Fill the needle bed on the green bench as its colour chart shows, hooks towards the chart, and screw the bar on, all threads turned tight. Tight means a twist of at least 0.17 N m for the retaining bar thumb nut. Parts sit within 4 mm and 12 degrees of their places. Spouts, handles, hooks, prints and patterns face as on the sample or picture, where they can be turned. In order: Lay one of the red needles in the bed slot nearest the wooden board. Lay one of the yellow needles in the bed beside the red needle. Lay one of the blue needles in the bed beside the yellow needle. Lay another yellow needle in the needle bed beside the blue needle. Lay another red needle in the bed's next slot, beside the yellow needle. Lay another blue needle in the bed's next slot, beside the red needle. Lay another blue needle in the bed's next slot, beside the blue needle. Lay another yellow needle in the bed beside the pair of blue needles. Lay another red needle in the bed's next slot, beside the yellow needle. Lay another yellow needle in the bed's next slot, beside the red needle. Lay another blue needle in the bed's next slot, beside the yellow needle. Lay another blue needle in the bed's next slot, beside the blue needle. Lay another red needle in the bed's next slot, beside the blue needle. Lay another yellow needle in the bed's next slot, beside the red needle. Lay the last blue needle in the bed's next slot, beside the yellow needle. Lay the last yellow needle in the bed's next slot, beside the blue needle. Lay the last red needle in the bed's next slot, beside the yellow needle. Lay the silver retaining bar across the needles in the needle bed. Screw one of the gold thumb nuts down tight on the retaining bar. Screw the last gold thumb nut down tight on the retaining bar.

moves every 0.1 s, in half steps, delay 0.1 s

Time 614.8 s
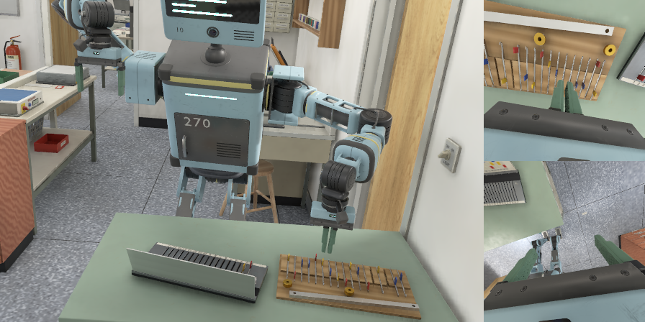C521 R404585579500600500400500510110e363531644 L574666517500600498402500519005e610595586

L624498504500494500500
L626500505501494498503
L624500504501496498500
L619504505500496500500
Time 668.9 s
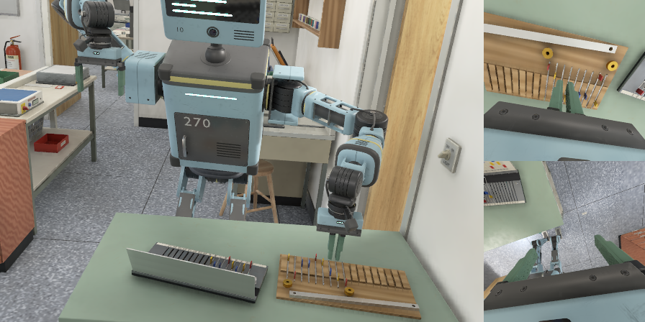C521 R404585579500600500400500510110e363530644 L577666509500600498401500514008e605596580

L541542495
L515536498
L502520499
hold
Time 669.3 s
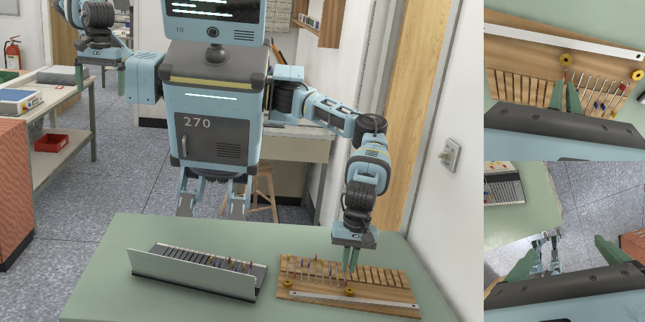C521 R404585579500600500400500510110e363530644 L584674508500600498401500513008e605600581

L498500499
hold
hold
L500500500
L501504498
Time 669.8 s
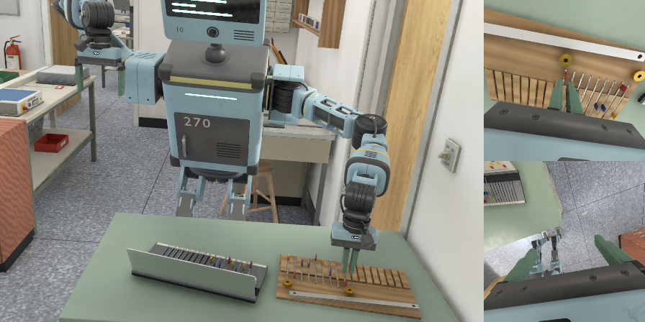C521 R404585579500600500400500510110e363530644 L584675508500600498401501513008e605600581

L500514494
L498522493
L498528493502500501500
L501528496
